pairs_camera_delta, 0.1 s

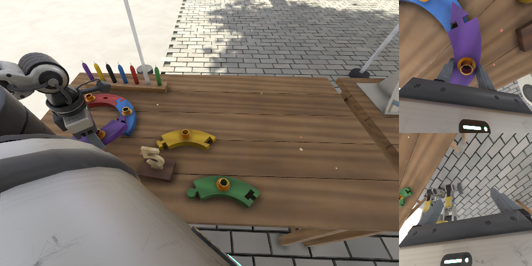R 441 165 85, 0 62 79, 79 48 -38, 110. L -293 16 488, 0 62 79, 56 65 -51, 50. Base. Head 37 52. Camera 456, 0 -62 -78

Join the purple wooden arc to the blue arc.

R: position x=+0 y=+0 z=+0 | L: position x=-10 y=+8 z=+10 rotation rx=+0.1 ry=-0.3 rz=-0.5 grip=-10 | base forward=+0 left=+0 turn_left=+0.0
